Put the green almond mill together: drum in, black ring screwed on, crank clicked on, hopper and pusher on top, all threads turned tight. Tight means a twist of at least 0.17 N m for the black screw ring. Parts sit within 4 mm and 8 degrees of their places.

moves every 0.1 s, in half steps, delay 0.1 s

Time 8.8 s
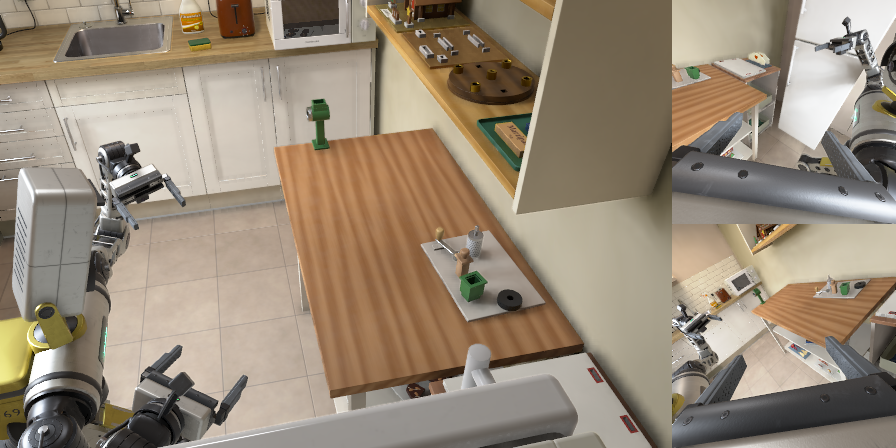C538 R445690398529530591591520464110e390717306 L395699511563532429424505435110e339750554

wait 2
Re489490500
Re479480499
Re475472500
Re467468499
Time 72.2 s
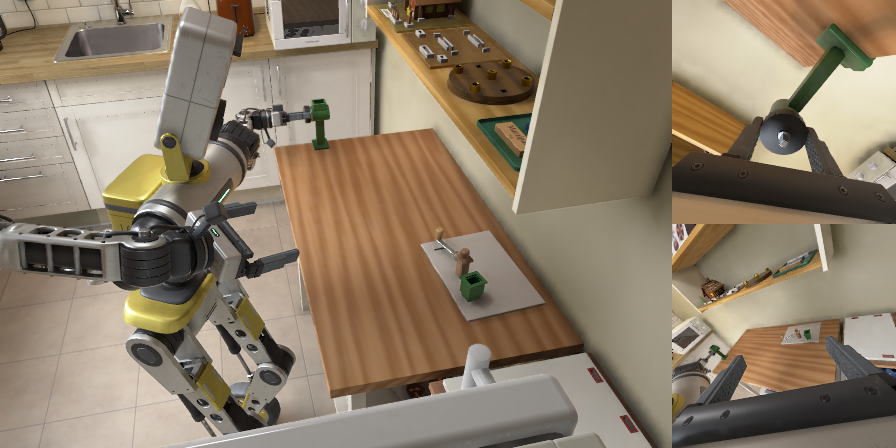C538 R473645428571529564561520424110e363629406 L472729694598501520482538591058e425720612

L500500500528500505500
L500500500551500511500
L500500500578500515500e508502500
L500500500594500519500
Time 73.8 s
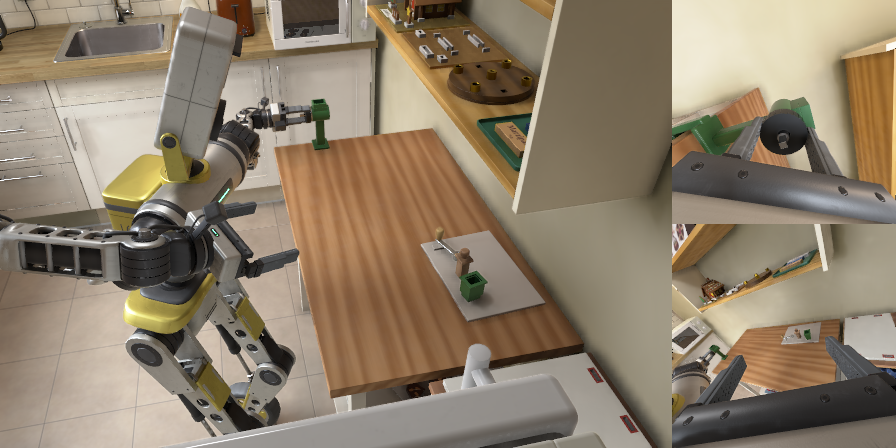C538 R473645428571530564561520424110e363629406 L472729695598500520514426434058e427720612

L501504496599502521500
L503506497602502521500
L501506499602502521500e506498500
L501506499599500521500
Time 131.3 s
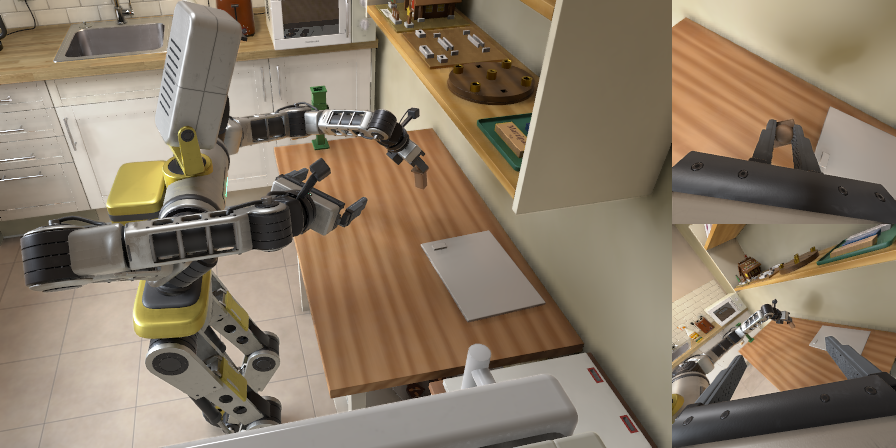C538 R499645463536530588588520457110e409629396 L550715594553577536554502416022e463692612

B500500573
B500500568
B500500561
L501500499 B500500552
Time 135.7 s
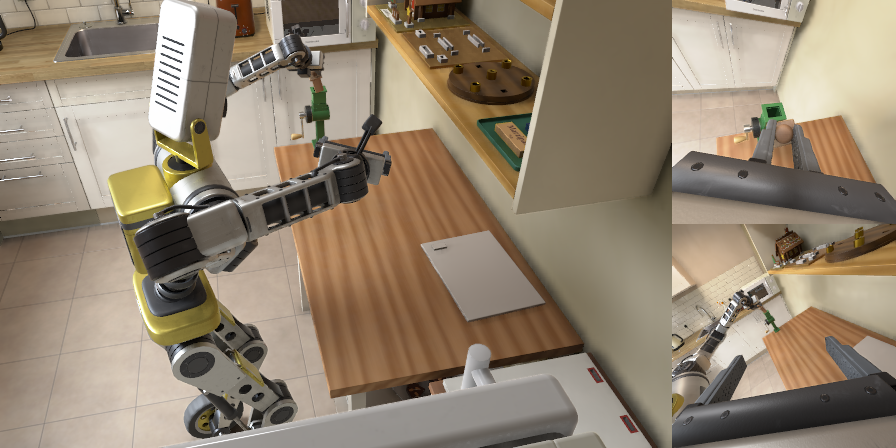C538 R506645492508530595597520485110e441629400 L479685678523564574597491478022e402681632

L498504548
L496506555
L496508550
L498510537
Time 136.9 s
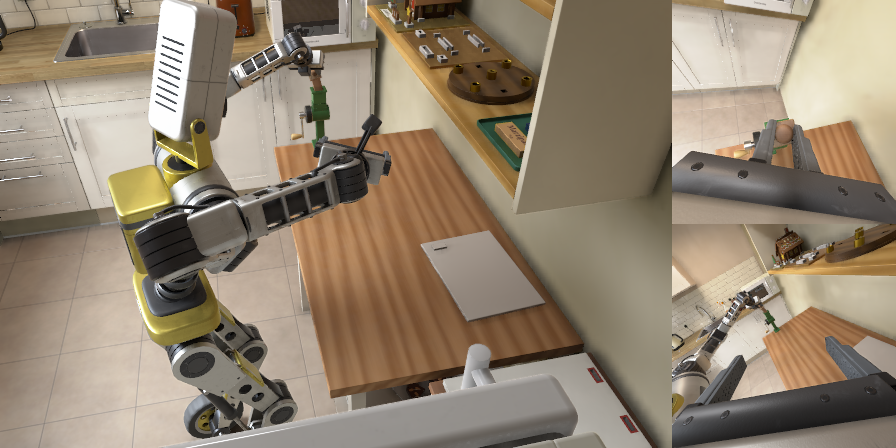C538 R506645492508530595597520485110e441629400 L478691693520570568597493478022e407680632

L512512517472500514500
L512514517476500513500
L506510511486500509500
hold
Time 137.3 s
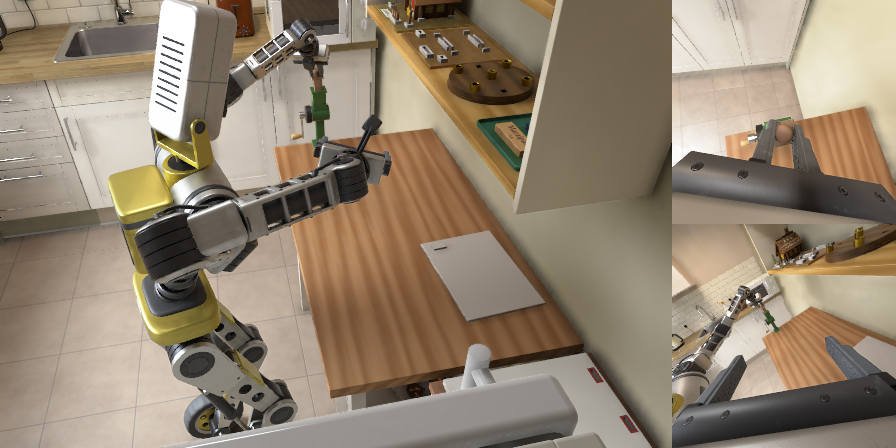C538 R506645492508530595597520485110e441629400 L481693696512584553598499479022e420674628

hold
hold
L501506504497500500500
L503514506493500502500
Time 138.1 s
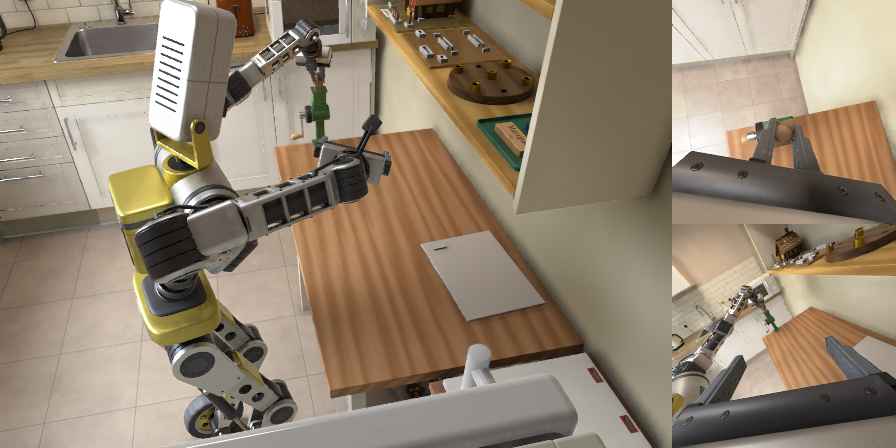C538 R506645491508530595597520485110e441629400 L481700698510587548598500480022e423675627

L500522500
L500514500
L500508500
hold
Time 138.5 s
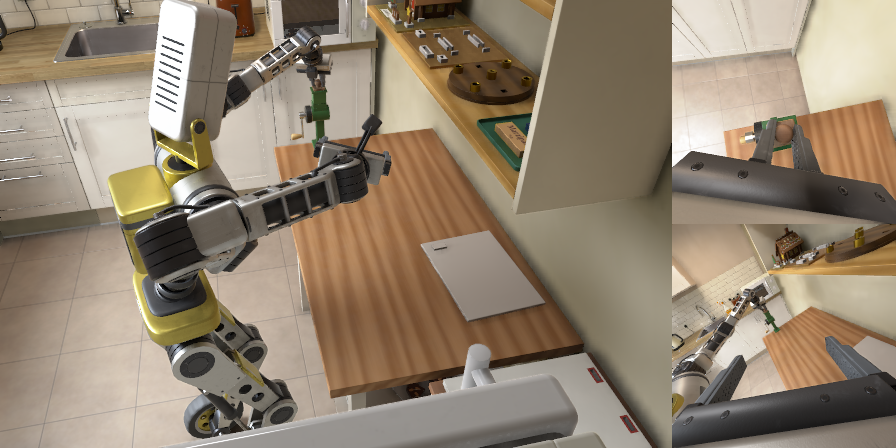C538 R506645492508530595597520485110e441629400 L481704698510587548598500480022e422677628

hold
L501500501500500500528
hold
hold
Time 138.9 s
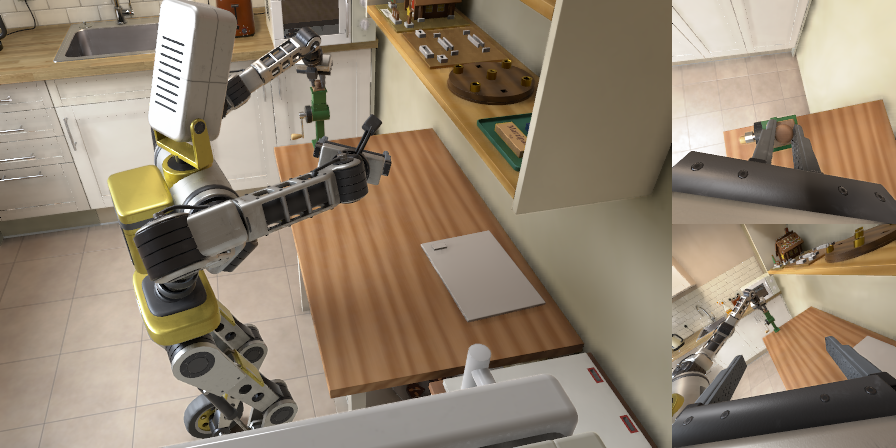C538 R506645491508530595597520485110e441629400 L481704698510587549598501480040e423677628

hold
L498496493
L497486483
L493474470
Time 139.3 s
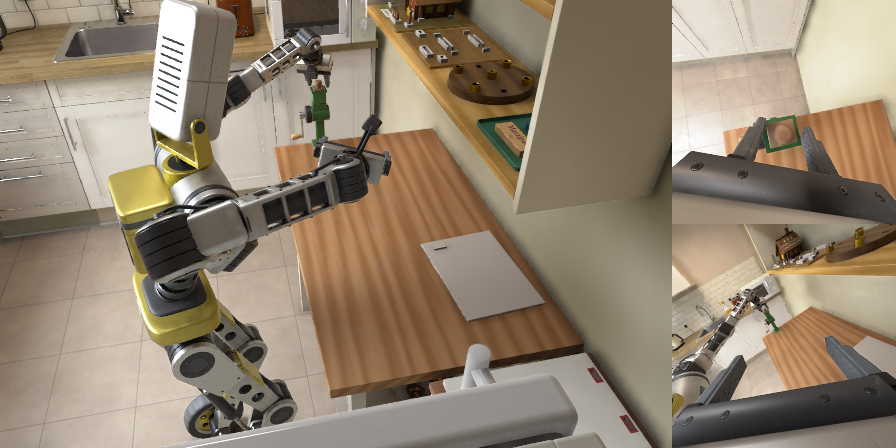C538 R506645492508530595597520485110e441629400 L481703697510587549598501479050e421677628

L487464456
L484460445
L481458437
L478462437
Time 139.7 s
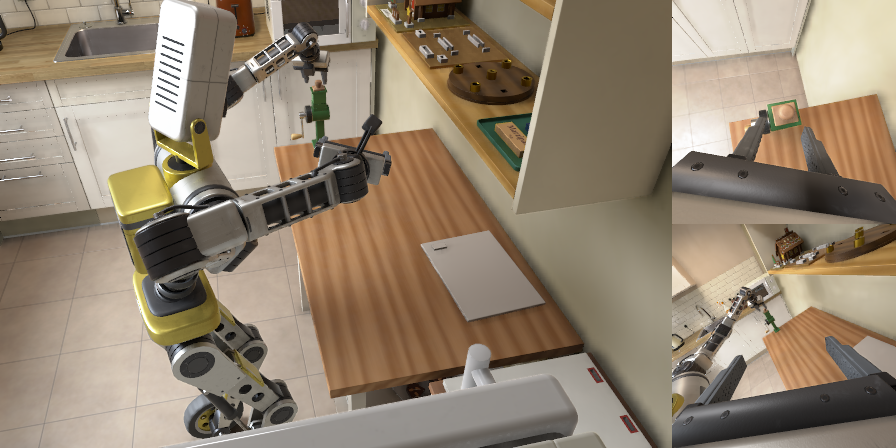C538 R506645492508530595597520485110e441629400 L478696687510587549598500480050e414678630

L477466438
L481474448
L485482463
L491490480
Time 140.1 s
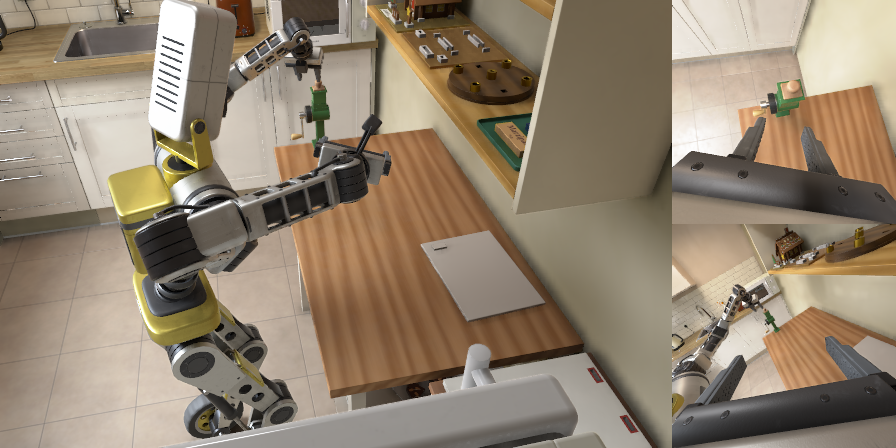C538 R506645491508529595597520485110e441629400 L474689674510587549598500480050e408678632

hold
hold
hold
hold
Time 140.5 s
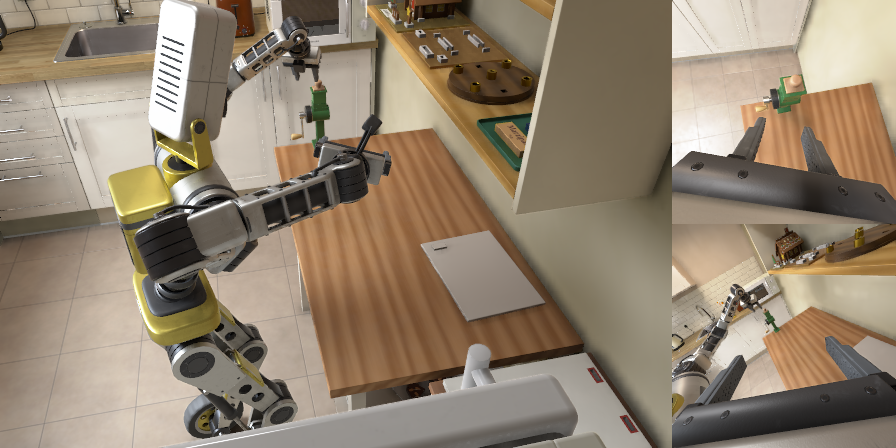C538 R506645492508530595597520485110e441629400 L473688673510587549598500480050e408678632

hold
hold
hold
hold
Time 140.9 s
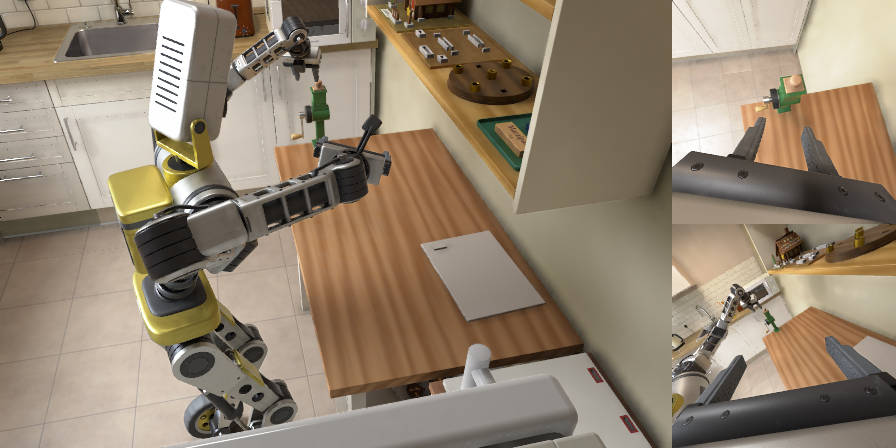C538 R506645492508530595597520485110e441629400 L473688673510587549598500480050e408678632

hold
hold
hold
hold
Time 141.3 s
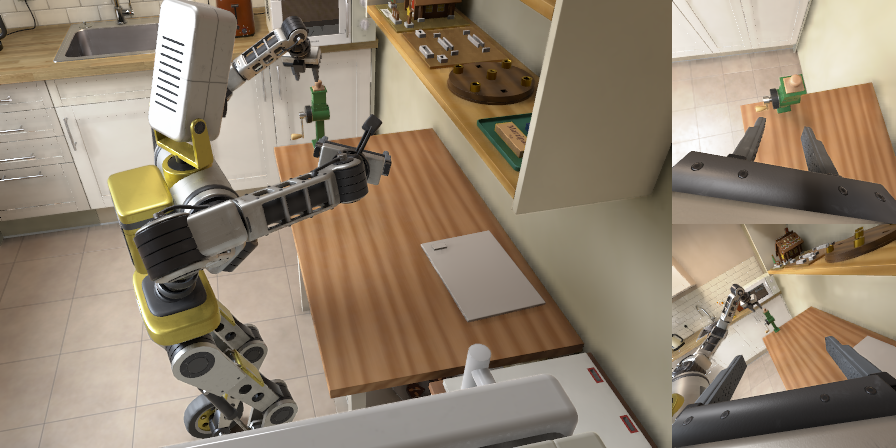C538 R506645492508530595597520485110e441629400 L473688673510587549598500480050e408678632

done
